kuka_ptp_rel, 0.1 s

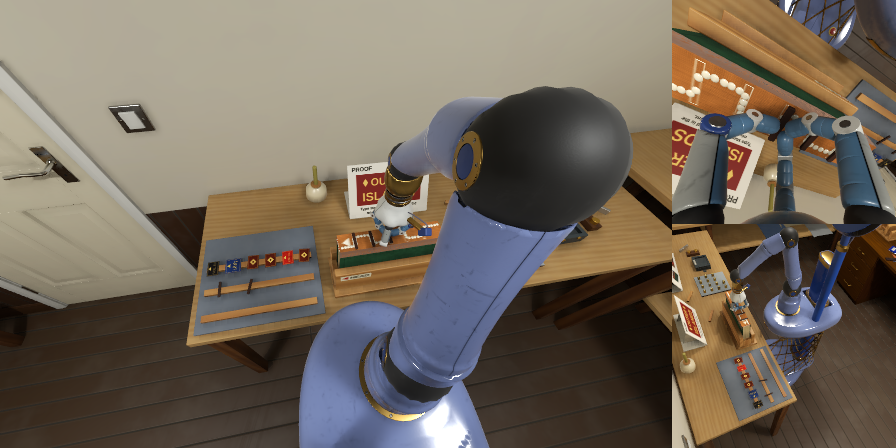R joints 21 6 10 131 -2 44 -99, 370 -64 1011, -1 0 -100, 2 100 0, 6, tips 0 -14 132, 7 6 131, -8 6 131. Torso joints 582. Base. Head -10 54. Camera 12 138 1596, 58 -10 -81, -18 -98 0

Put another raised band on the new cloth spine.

PTP_REL {A1 0.00, A2 -0.07, A3 0.00, A4 0.06, A5 0.01, A6 -0.01, A7 0.00}
GRIP(0.0)
